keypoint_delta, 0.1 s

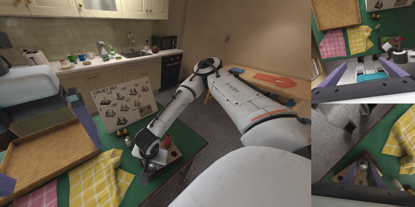R -15 534 220, 4 99 15, -96 0 28, 45. L -187 208 93, 0 100 0, 81 0 58, 128. Base. Head -35 37. Camera 605, 0 60 80, 100 0 0

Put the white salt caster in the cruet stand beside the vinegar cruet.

R500493500 L500500500 B500500500
